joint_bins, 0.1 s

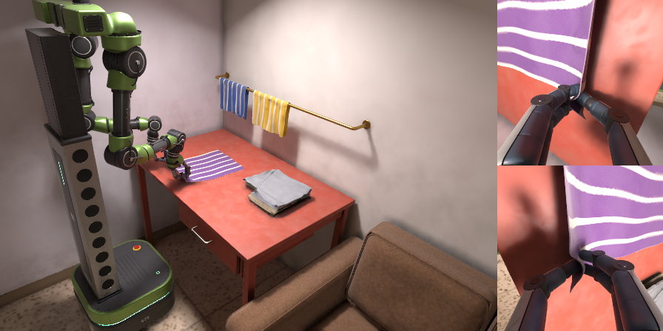R joints -19 -18 107 5 -102 22, 361 -137 825, 44 -2 -90, 90 -3 44, 0, tips 0 -5 141, 12 7 145, -12 7 144. L joints -27 -15 105 6 -102 25, 370 93 826, 45 -1 -90, -89 3 -45, 0, tips 0 2 145, 12 -5 147, -12 -5 147. Torso joints 727. Base. Camera -457 -1512 1747, 60 65 -47, 75 -66 4

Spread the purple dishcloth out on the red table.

128 127 127 130 126 129 0 128 128 128 128 128 128 128 128 128 126 128 126 129 126 130 0 128 128 128 128 128 128 128 128 128 128 128 128 128
